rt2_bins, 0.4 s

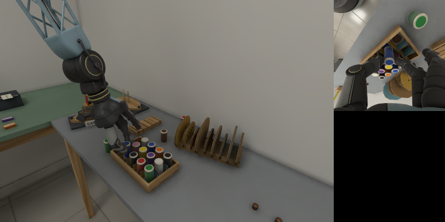R 604 49 97, 22 -21 -95, 81 59 5, 24, tips 0 -25 175, 30 95 176, 0 22 178, -30 94 176. Base. Camera 291 -358 477, 72 53 -45, 60 -80 2

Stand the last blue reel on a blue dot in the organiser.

0 128 128 111 128 128 128 239 128 128 128 128 128 128 128 128 128 128 128 128 128 128 128
